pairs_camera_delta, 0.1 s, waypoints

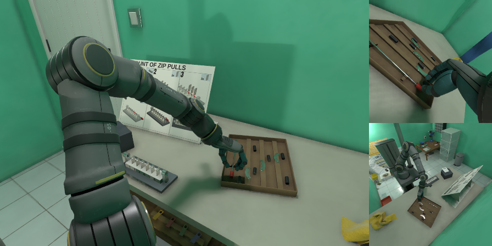R 145 128 703, 13 85 50, 96 2 -28, 15, tips 13 26 104, 18 53 105, 3 55 105. Base. Camera 507, -5 -87 -48

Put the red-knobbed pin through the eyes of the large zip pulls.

position x=+1 y=+4 z=+2 rotation rx=-0.3 ry=-0.4 rz=-0.3 grip=+2 thumb thumb_x=+0 thumb_y=-2 thumb_z=+0 index index_x=+0 index_y=+1 index_z=+0 middle middle_x=+0 middle_y=+0 middle_z=+0 | base forward=+0 left=+1 turn_left=+0.0
